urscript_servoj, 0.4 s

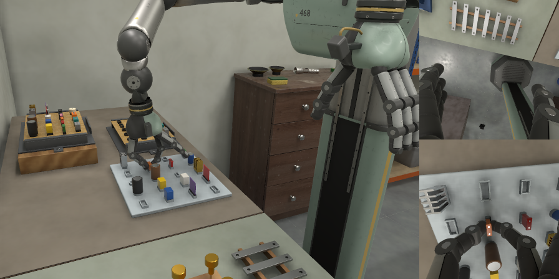R joints 85 30 -113 86 -67 3 -26, 522 -192 25, -10 1 -99, -98 15 10, 0, tips 0 -11 144, 23 99 132, 0 7 147, -23 99 132. L joints 141 59 -134 132 -76 19 -115, 399 313 273, 0 1 -100, 0 -100 -1, 126, tips 0 76 145, 23 -74 147, 0 -74 147, -23 -74 147. Torso joints 792. Base. Camera 860 598 433, -52 -77 -37, -84 55 3
servoj([1.4877, 0.5302, -1.9715, 1.4945, -1.1742, 0.0496, -0.4486]) # right
rq_move(255) # right
set_thumb([0.000, -0.011, 0.144]) # right
set_index([0.023, 0.099, 0.132]) # right
set_middle([0.000, 0.007, 0.147]) # right
set_ring([-0.023, 0.099, 0.132]) # right
servoj([2.4608, 1.0364, -2.3408, 2.2966, -1.3315, 0.3261, -2.0111]) # left
rq_move(0) # left
set_thumb([0.000, 0.076, 0.145]) # left
set_index([0.023, -0.074, 0.147]) # left
set_middle([0.000, -0.074, 0.147]) # left
set_ring([-0.023, -0.074, 0.147]) # left
set_torso([0.792])
set_base([0.000, 0.000, 0.0000])

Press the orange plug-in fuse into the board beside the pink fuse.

servoj([1.5526, 0.5955, -1.9695, 1.5890, -1.2096, 0.0666, -0.4274]) # right
set_thumb([0.000, 0.017, 0.127]) # right
set_index([0.023, 0.089, 0.140]) # right
set_middle([0.000, -0.034, 0.115]) # right
set_ring([-0.023, 0.089, 0.139]) # right
servoj([2.4590, 1.0364, -2.3410, 2.2986, -1.3301, 0.3235, -2.0089]) # left
set_torso([0.793])
set_base([0.000, 0.000, -0.0002])
